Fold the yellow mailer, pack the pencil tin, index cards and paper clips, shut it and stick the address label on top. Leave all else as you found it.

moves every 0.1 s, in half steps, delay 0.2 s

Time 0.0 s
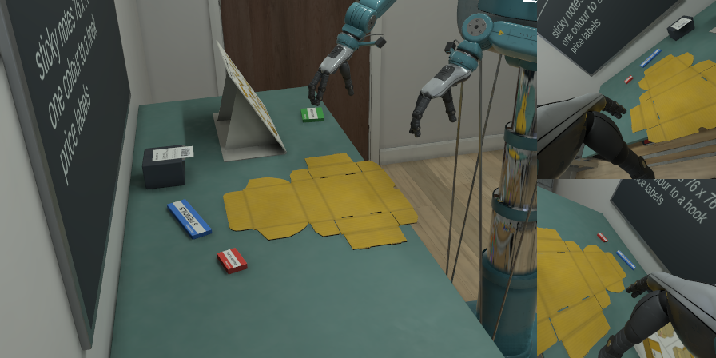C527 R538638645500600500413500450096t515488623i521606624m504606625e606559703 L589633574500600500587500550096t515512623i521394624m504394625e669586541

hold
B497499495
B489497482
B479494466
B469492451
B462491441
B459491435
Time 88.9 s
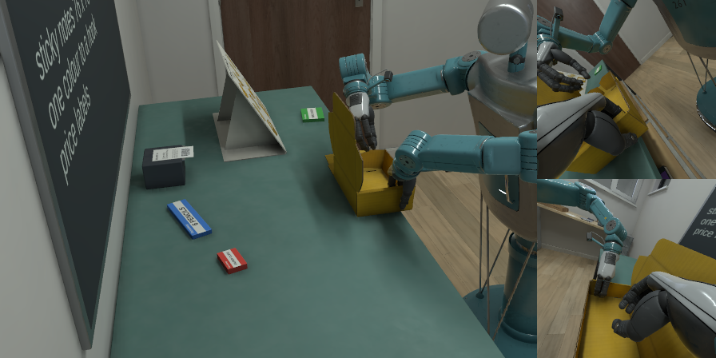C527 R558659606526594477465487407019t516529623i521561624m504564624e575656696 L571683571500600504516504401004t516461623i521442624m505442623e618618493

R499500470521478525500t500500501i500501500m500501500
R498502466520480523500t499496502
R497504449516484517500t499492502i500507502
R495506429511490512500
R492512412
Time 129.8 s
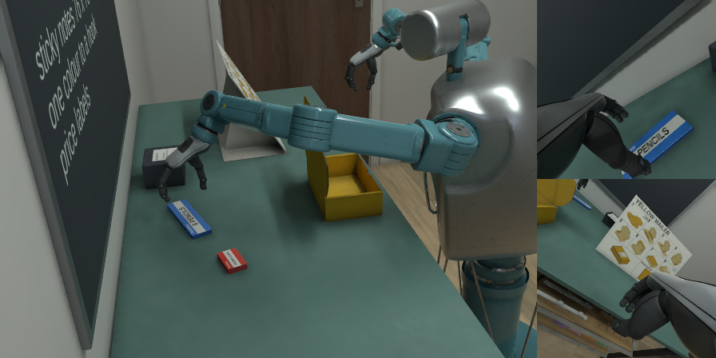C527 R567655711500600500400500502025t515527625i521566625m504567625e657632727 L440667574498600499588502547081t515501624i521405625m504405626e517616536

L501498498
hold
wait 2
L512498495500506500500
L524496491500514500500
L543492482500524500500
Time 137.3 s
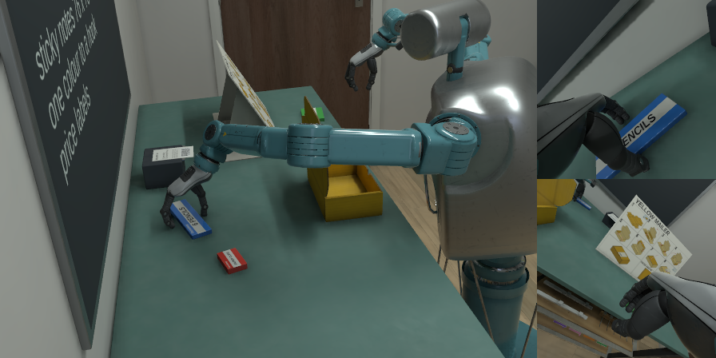C527 R567655711500600500400500502025t515527625i521566625m504567625e657632727 L439685573498600500589502546070t515497624i521414625m504412626e515625535

Li500505500m500505499
Lt500493500i500505500m500505500
Lt500494500i500505500m500505500
Lt500494500i500505500m500504500
Lt500494500i500504500m500505500
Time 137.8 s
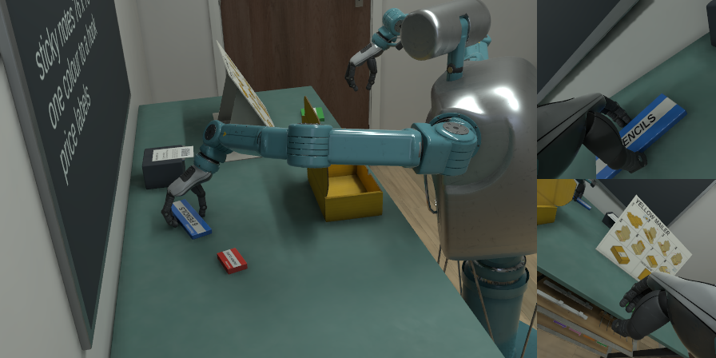C527 R567655711500600500400500502025t515527625i521566625m504567625e657632727 L439685573498600500589502546056t515492624i521422625m504419625e515625535

Lt500494500i500504500m500504500
Lt500499500i500499500m500504500
Lm500504500
Lm500501500
L501504498t501491500i500505500
Lt501484499i500510499m500503499
Lt501478498i500513498m500505499
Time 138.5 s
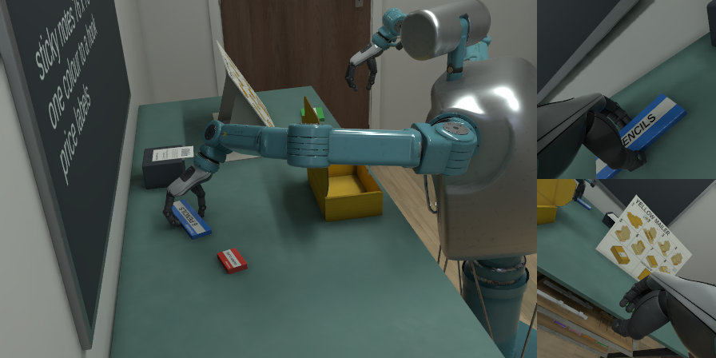C527 R567655711500600500400500502025t515527625i521566625m504567625e657632727 L439685573498600500589502546051t515490624i521424625m504426625e515625535

Lm500506499
Lt501479497i499513497m500507498
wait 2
L499486497
L499464497
L501432498
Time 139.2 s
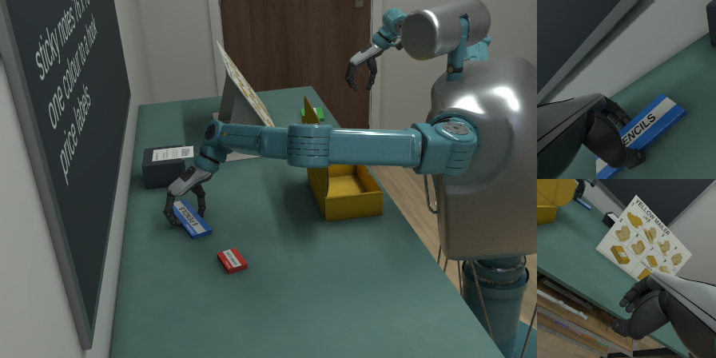C527 R567655711500600500400500502025t515527625i521566625m504567625e657632727 L439685573498600500589502546047t515488624i521427625m504426625e515624534

L508414494500502500500
L525420480500506500500
L545440464500512500500e524462428
L566464449500518500500e535470400
L580480437499522497500
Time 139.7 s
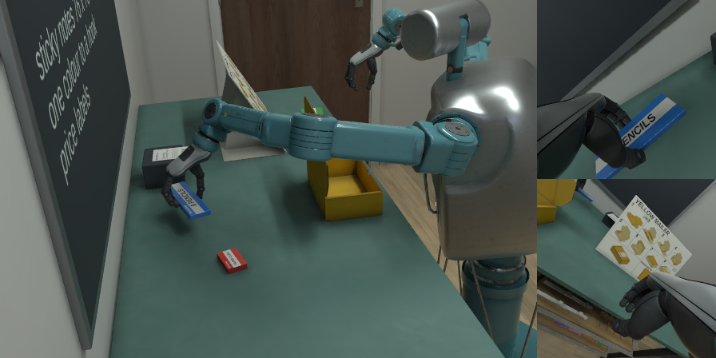C527 R567655711500600500400500502025t515527625i521566625m504567625e657632727 L441669571498600499589502545047t515488624i521427625m504426625e517618530

L586490432499524497500
L588488433501524498500
L590486432501524498500
L588488431499524496500
L588490433499524496500
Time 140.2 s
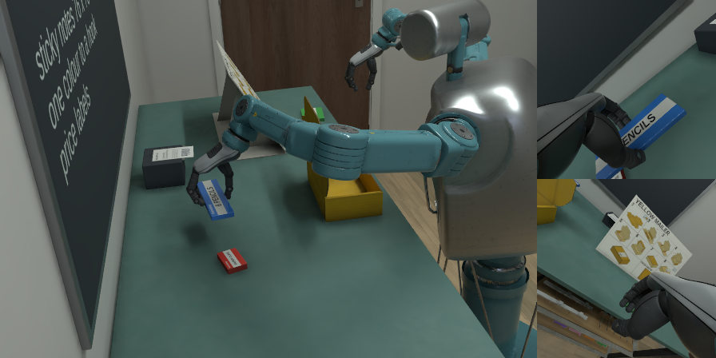C527 R567655711500600500400500502025t515527625i521566625m504567625e657631727 L461663555497600500596503527047t515488624i521427625m504426625e529616502

L588490433501522498500
L588488431501522498500
L588488431499524496500
L588488433499524496500
L586488432499524497500
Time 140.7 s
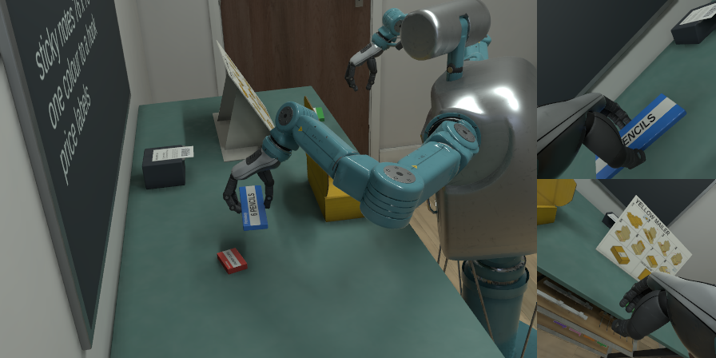C527 R567655711500600500400500502025t515527625i521566625m504567625e657631727 L486659536498600500600502504047t515488624i521427625m504426625e554632476

L586488430501524498500
L588488431501524498500
L586488432499524497500
L580490437499522497500e576544498
L563492450499518496500e563526499
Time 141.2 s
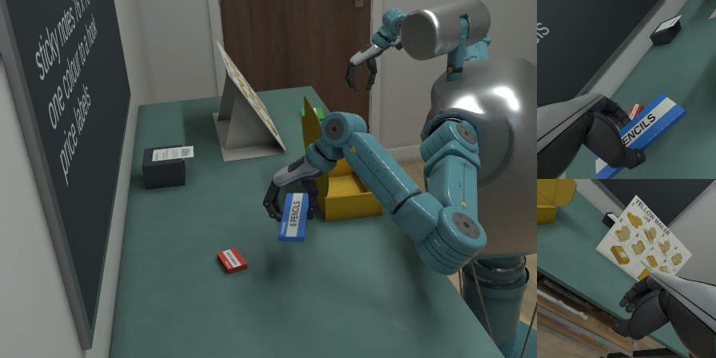C527 R567655711500600500400500502025t515527625i521566625m504567625e657631727 L507657520498600501599502485047t515488624i520427625m504426625e573647470

L544494465499512496500e544514499
L522496482501506498500e523502501
hold
hold
hold
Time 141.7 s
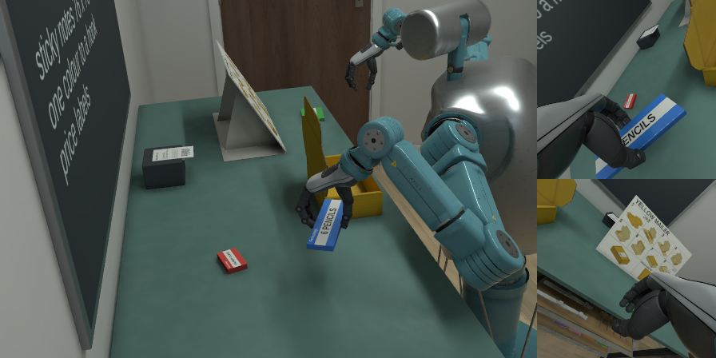C527 R567655711500600500400500502025t515527625i521566625m504567625e657631727 L521655508500600500596501471047t515488624i520427625m504426625e588654470

B498498504
B493494514
L502498501 B485488528
Lt500479497i500512498m500506499 B478482542
B473477554
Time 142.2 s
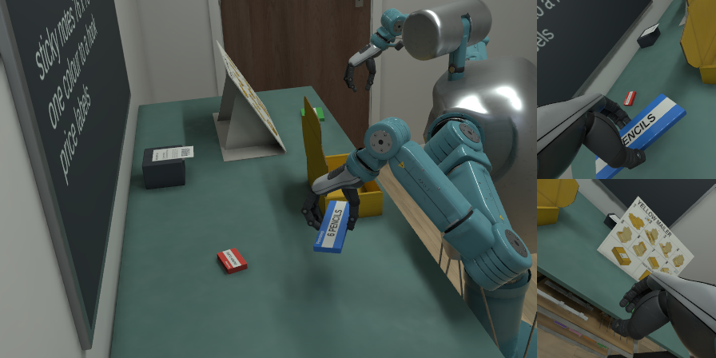C527 R566655709500600500400500499025t515527625i521566625m504567625e656631728 L526655506500600500597500474047t515488624i520427625m504426625e591654469

B469472563
B466469569
B465469571
B465469570
B467471566
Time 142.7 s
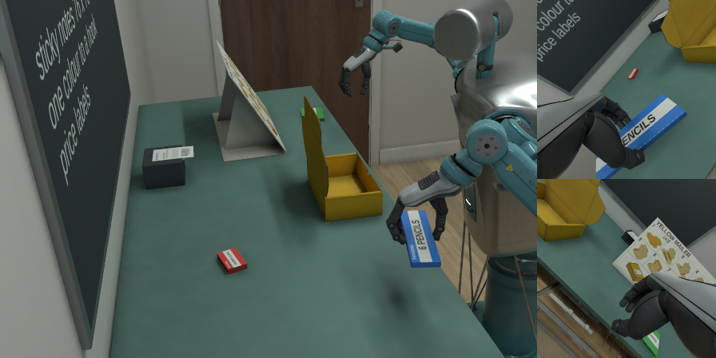C527 R560655697500600500403500477025t515527625i521566625m504567625e645631735 L567655490500600500600500497047t514488624i521426626m504425625e636654469

B471474559
B476479549
B482485537
B489491523
hold
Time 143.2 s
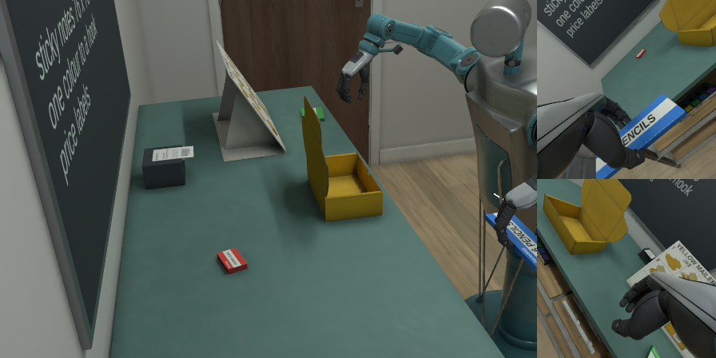C527 R557655684500600500411500455025t515527625i521566625m504567625e629631741 L613654485499600500598501520047t513488624i521426626m504425625e690654482

hold
hold
Lt503480497i500513497
hold
hold
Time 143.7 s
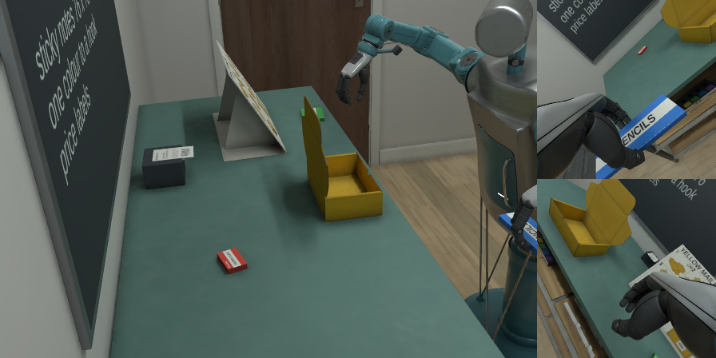C527 R557655683500600500412500453025t515527625i521566625m504567625e628631741 L615655484500600500598500522047t514488624i521426626m504425625e693654483

L497500501
L484500510
L469500520
L443502535500502500500
L423504547
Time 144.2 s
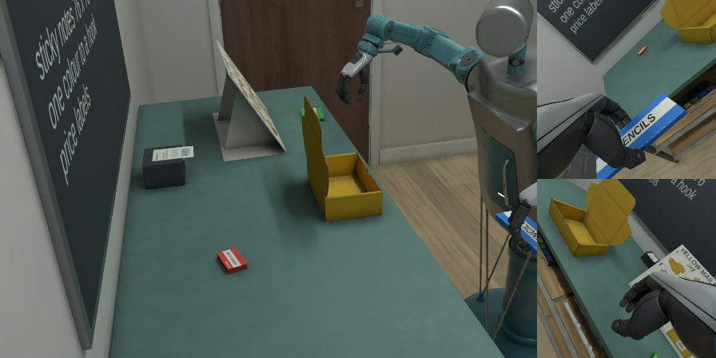C527 R557655683500600500412500453025t515527625i521566625m504567625e628631741 L612655486500600500598500522047t515488624i521426625m504426625e691652481

L411504556
L408502560499502502500
L406502559
L407504557501502503500
L406504559501504503500
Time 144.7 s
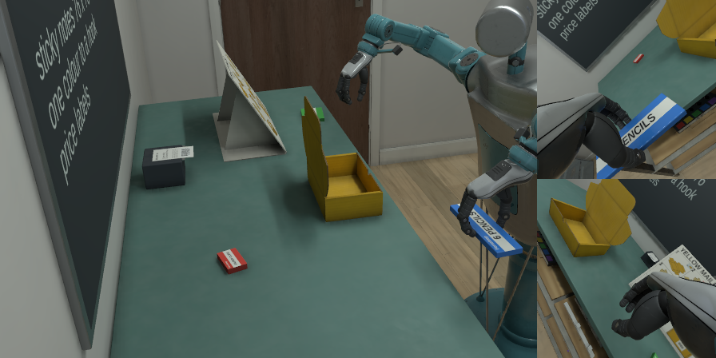C527 R557655683500600500412500453025t515527625i521566625m504567625e628631741 L593655499500600500598500520047t515488624i521426625m504426625e677641475

L405502558
L405502558499502502500e395450507
Re500500500 L407502557499502502500e399452517
L410502560e400456526
L413504563499502502500
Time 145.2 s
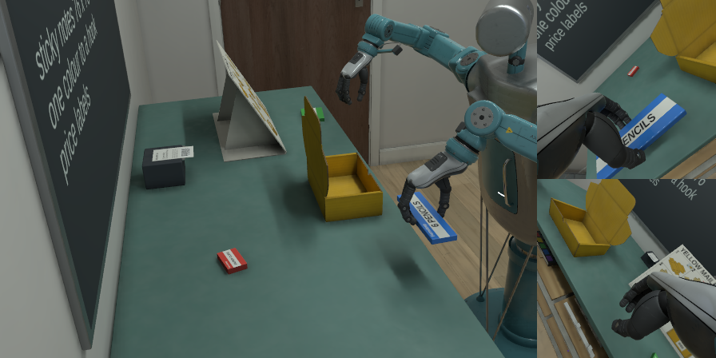C527 R557655683500600500412500453025t515527625i521566625m504567625e628631741 L566657516500600500598500517047t515488624i521426625m504426625e645624474

L429504574
L451504585
L468506597501502503500
L478508604e426472550
L482508607499502502500
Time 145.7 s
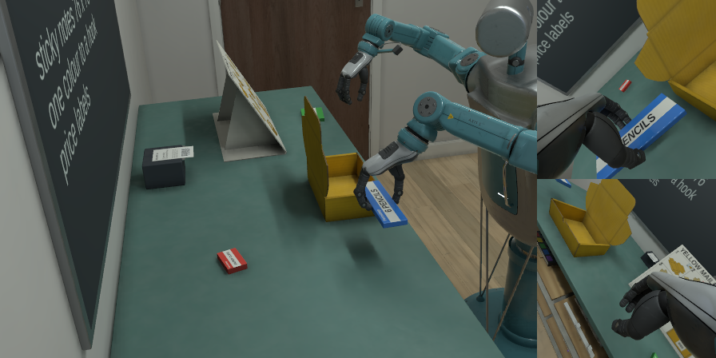C527 R557655683500600500412500453025t515527625i521566625m504567625e628632741 L550658534499600500599501516047t515488624i521426625m504426625e626618482

L483508608499502502500
L483510608499504502500
L483508608e434484578
L483508608e439486584
L483508608502502501500e444492585
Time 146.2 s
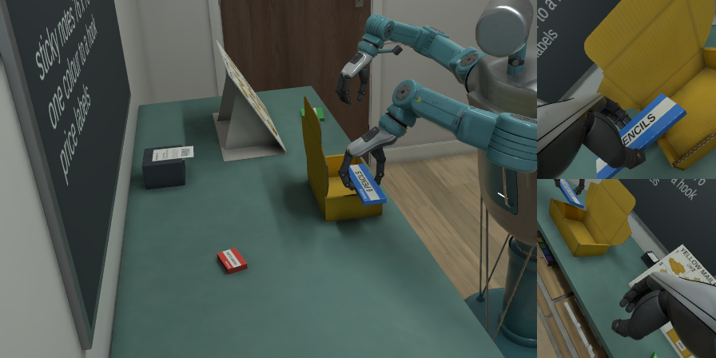C527 R557655683500600500412500453025t515527625i521566625m504567625e628632741 L545661565498600499599502514047t515488624i521426625m504426625e603612502

L485508604e453494586
L486508598499502502500
L488506578499502502500
L492506552
L495502524
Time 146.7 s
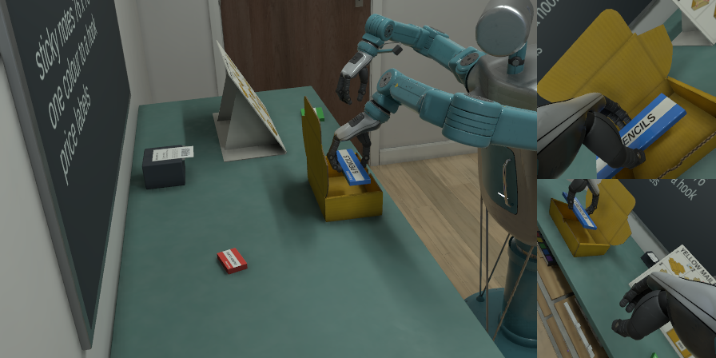C527 R557655683500600500412500453025t515527625i521566625m504567625e628631741 L542663589498600499599502513047t515488624i521426625m504426625e592610521

L500500508
hold
hold
hold
L498528499
L496556499
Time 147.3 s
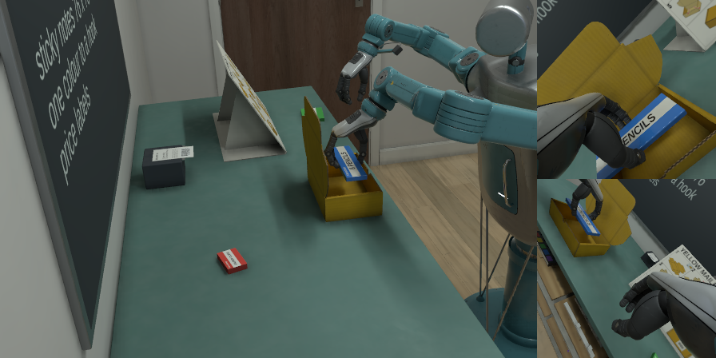C527 R557655683500600500412500453025t515527625i521566625m504567625e628631741 L541663594498600500599502512047t515488624i521426625m504426625e590611527

L496570499e491528501
L496566499
L498550499
L498536499
L496526499
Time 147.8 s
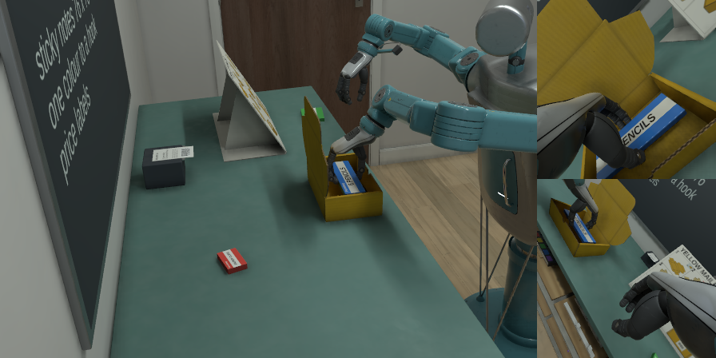C527 R557655683500600500412500453025t515527625i521566625m504567625e628631741 L540676594498600500599502512047t515488624i521426625m504426625e588617527

L496524499
L498522499
L498520499
hold
hold
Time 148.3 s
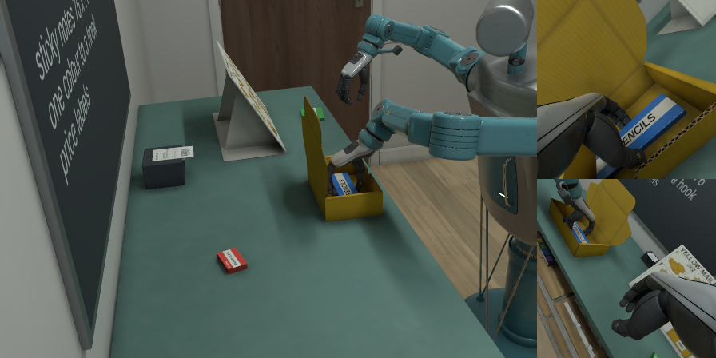C527 R557655683500600500412500453025t515527625i521566625m504567625e628631741 L539684593498600500599502512047t515488624i521426625m504426625e587622528

hold
Lt501484498i499509498m500505498
Lt500495500i500503500m500502500
L500506500t500501500i500499500m500499500
Lt500501500i500499500m500499500
Lt500502500i500498500m500498500
Lt500503500i500498500m500498500
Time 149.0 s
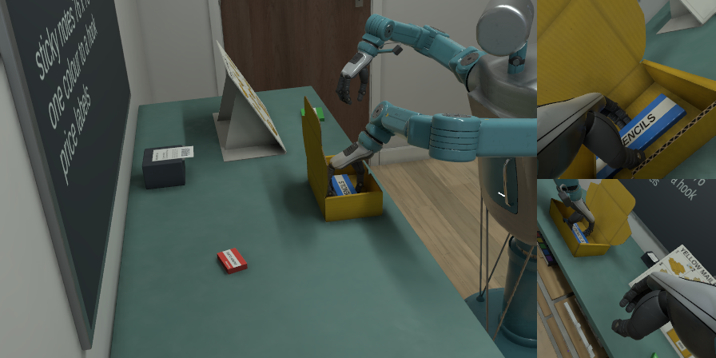C527 R557655683500600500412500453025t515527625i521566625m504567625e628631741 L539684594498600500599502512049t514489624i521425626m504425625e587622528

Lt500506500i500493500m500492500
Lt501509500i500490500m500490500
Lt501510500m500492500
Li500496500
Lt501508500
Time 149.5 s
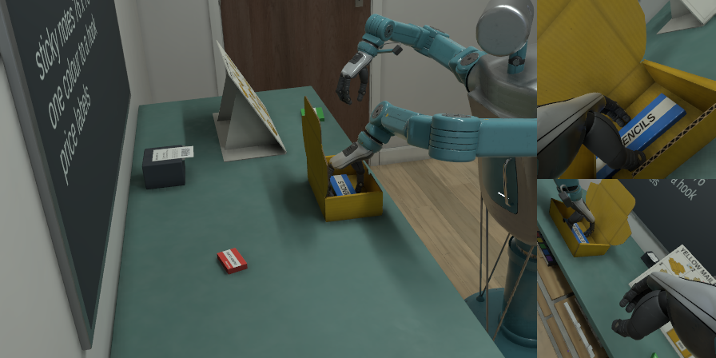C527 R557655683500600500412500453025t515527625i521566625m504567625e628631741 L539684593498600500599502512060t515491624i521416626m504416625e587622528

hold
L504504499
L504492499
L504478499t500502500
L504456501t500497500
L506444502t500494500e509462499
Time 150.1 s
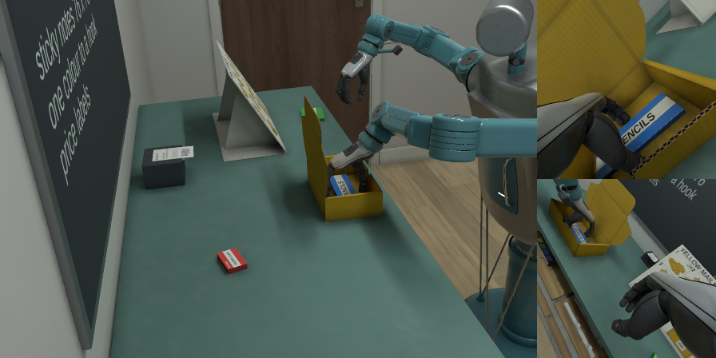C527 R557655683500600500412500453025t515527625i521566625m504567625e628631741 L539684593498600500599502512071t516499624i521414626m504414625e587622528

L508430502t499493500
L508420500
L508424500
L506440500
L504466501t500499500
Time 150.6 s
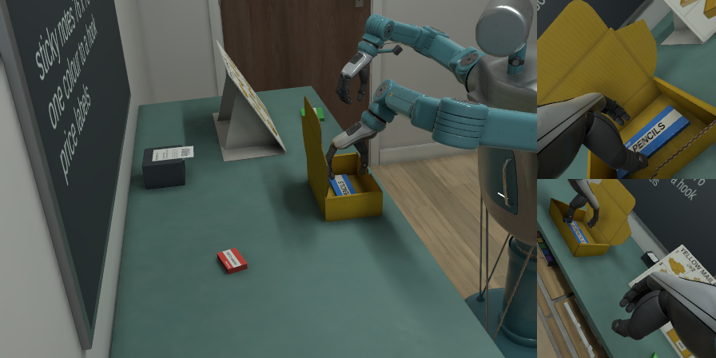C527 R557655683500600500412500453025t515527625i521566625m504567625e628631741 L541668594497600500599503512065t515494624i521414626m504414625e589613527

hold
L500498500
hold
hold
hold
hold
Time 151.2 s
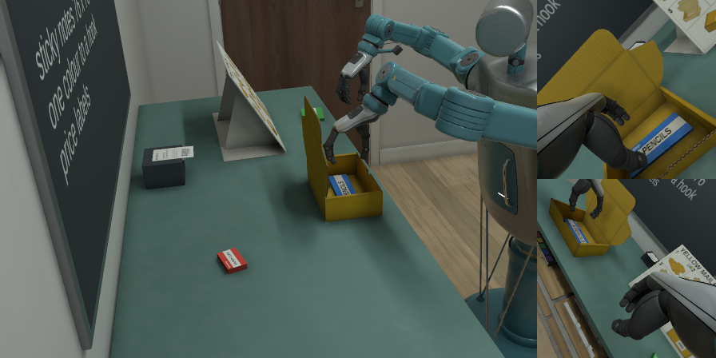C527 R557655683500600500412500453025t515527625i521566625m504567625e628631741 L542660594498600500599502512064t515492624i521414626m504414625e591609527

L498502499
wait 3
R498502506500502500500t500495500i500505500m500505500 L507500483500502500500
R494502513t500490500i500511500m500511500 L518498464500504500500
R489504522500506500500t500485500i500516500m500516500 L531494434500506500500e533492427
R484506531500508500500t500482500i500518500m500517500 L542494412501510498500
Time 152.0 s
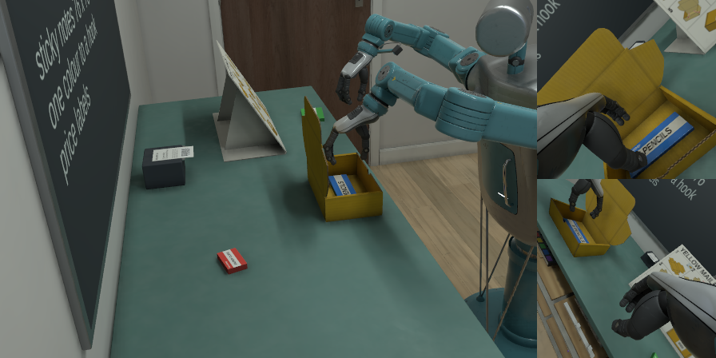C527 R557655684500600500411500454026t515526625i521567625m504567625e628631741 L542660593498600500599502512064t515492624i521414626m504414625e591610525

R479510540500510500500t500481500i500518500m500518500 L548494400501512498500
R475512547499512502500t500481500i500515500m500518500 L546494397501512498500
R471512552499514502500t500484499i500513500m500517500 L546494397499512497500
R472512556502514501500t500489499i500508500 L549492396499512497500e590518406
R473512554502512501500i500506499 L549492396499512497500e602520414
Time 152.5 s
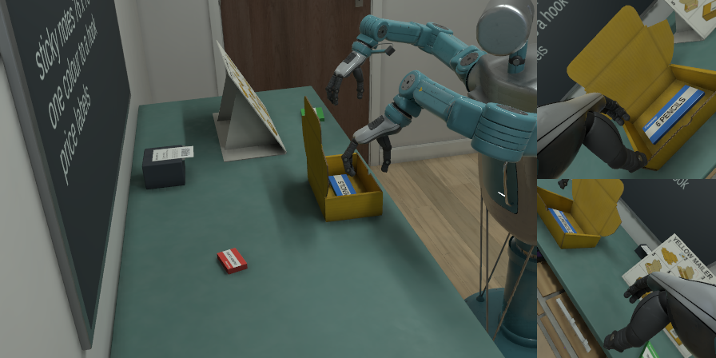C527 R552657692500600499408500460078t515500625i521593626m504593626e632629742 L552659570498600500600502503063t515492624i521414626m504414625e604611502

R473512554500512500500i500504499 L549492396501512498500
R473512554500514500500 L548494398501512498500
R471510554501514503500 L548494398499512497500
R473510554501514503500 L549494396499512497500
R473512554502514501500 L549494396499512497500
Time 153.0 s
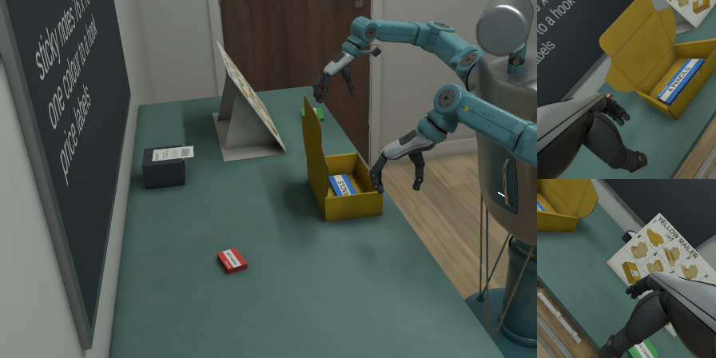C527 R545660707500600499404500472096t515490624i521603625m504604626e633628742 L565657543499600501600502492063t515492624i521414626m504414625e630619480

R471514554500514500500 L548494398499512497500
R471514554500514500500 L544494405499512497500
R473512554501514503500 L534494425498508499500
R473510554501514503500 L524496449500506500500
R473512552500512500500 L513498473
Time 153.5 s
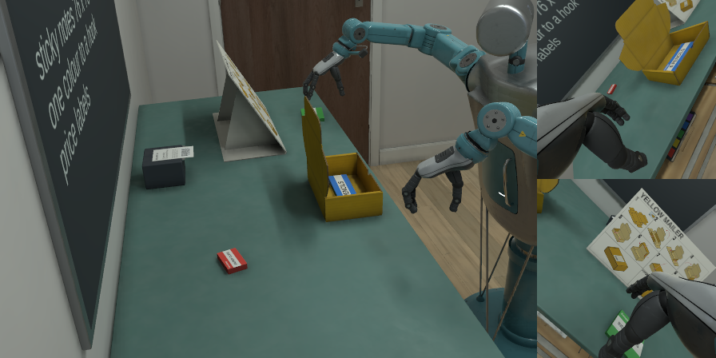C527 R538663721499600499401499484096t515490624i521605625m504604626e630630742 L578655517500600500598500481063t515492624i521414626m504414625e658630472

R474512551500512500500
R476510543502512501500
R481508536502510501500
R485506527502506501500
R490504518499504502500
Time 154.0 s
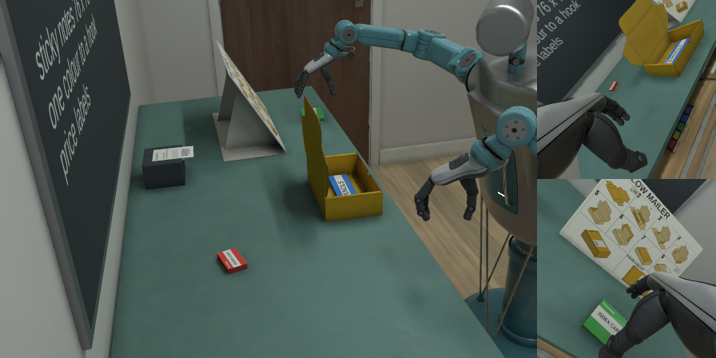C527 R531666734498600500400498495096t515490624i521605625m504604626e626634741 L581655510500600500598500478063t515492624i521414626m504414625e664633472

hold
R499500502
hold
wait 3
R499498502
hold
